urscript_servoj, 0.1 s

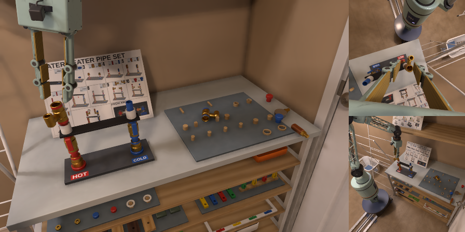R joints -1 13 113 7 66 -20, 559 48 317, -20 11 -97, -28 94 17, 48. Torso joints 11. Base. Camera 137 -496 623, 75 35 -55, 40 -92 -4
servoj([-0.0162, 0.2225, 1.9676, 0.1262, 1.1551, -0.3506])
rq_move(185)
set_torso([0.011])
set_base([0.000, 0.000, 0.0000])

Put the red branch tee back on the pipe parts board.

servoj([-0.0874, 0.1278, 2.0562, 0.0428, 0.9815, -0.0302])
rq_move(191)
set_base([0.000, 0.000, -0.0003])
